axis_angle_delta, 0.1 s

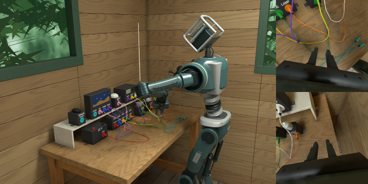R 472 -347 992, 50 0 -87, 1 -100 0, 27. L 344 99 925, 34 -36 -87, -73 -68 0, 27. Base. Camera -486 1632 1559, 53 -81 -26, -84 -54 -3

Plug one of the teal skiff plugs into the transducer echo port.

right position: -2.4 -3.7 -0.9; rotation: 0.00 0.00 -1.00 0.5
left position: -1.9 -6.1 -1.1; rotation: -0.05 0.00 -1.00 10.0
base: 0.0 0.0 0.0
